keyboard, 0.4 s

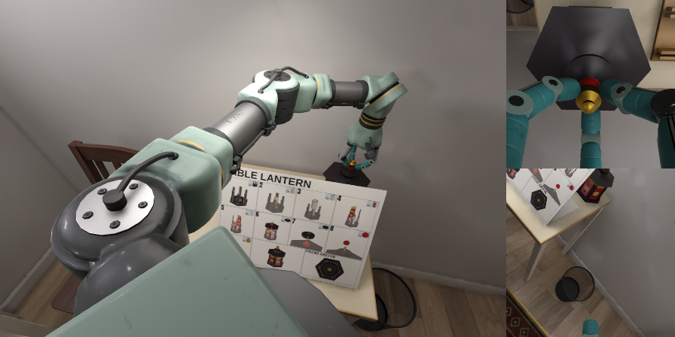R 440 295 -70, -21 52 83, 97 -2 26, 142, tips 0 -82 147, 71 41 147, -71 41 147. L 309 518 505, 0 100 0, -95 0 -32, 20, tips 0 17 146, 16 -9 147, -15 -9 147. Base. Head 52 47. Camera 712, 0 73 68, 100 0 0

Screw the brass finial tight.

L> f1 w1 e11 x17 thumb 0 -5 -3 index -6 4 -4 middle 7 4 -5
